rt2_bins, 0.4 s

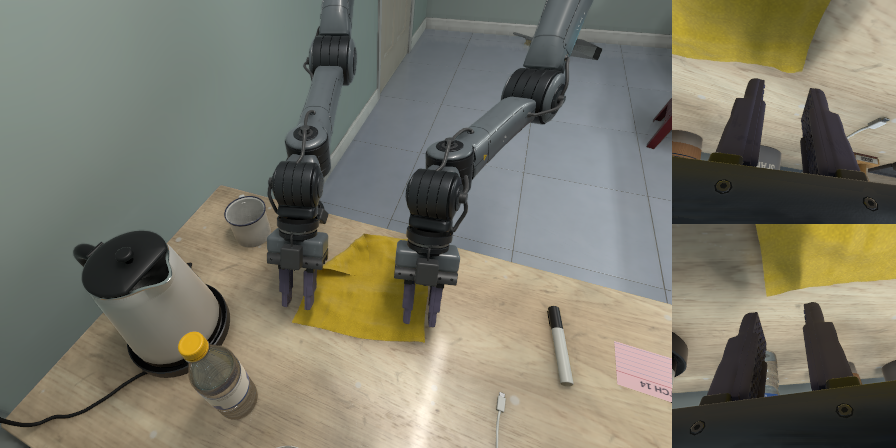R 735 -75 857, 49 11 -87, -22 98 0, 30. L 689 132 857, 49 11 -86, -21 98 0, 30. Base. Camera 998 156 1418, -59 -31 -74, -40 92 -7

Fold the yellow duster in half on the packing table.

0 133 135 101 128 128 128 173 137 123 101 128 128 128 174 128 128 128
